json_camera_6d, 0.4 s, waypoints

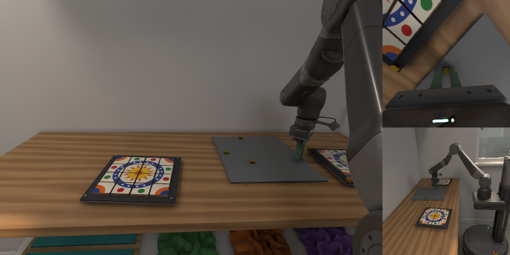R 408 108 799, -3 94 34, -63 25 -73, 17. Base. Camera 387, 3 -94 -34
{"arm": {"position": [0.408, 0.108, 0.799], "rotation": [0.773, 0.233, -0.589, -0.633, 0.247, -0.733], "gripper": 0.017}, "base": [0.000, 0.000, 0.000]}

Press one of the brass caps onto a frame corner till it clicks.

{"arm": {"position": [0.399, 0.088, 0.791], "rotation": [0.748, 0.247, -0.616, -0.664, 0.243, -0.708], "gripper": 0.009}, "base": [0.000, 0.000, 0.000]}
